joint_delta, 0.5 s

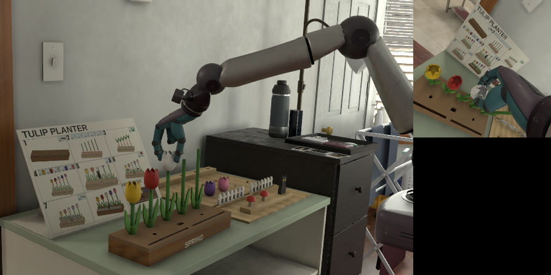R joints -35 39 -4 70 -22 40 40, 635 319 220, -1 -1 -100, 100 8 -1, 29, tips 15 24 124, 23 69 125, 6 68 125, -10 43 56, -22 42 51. Torso joints 613. Base. Camera -197 1248 495, 60 -78 -17, -79 -61 5

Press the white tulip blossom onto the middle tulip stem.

R492508491513491480513485t502523493i499487496m500490496r500500500l500500500 B500500500
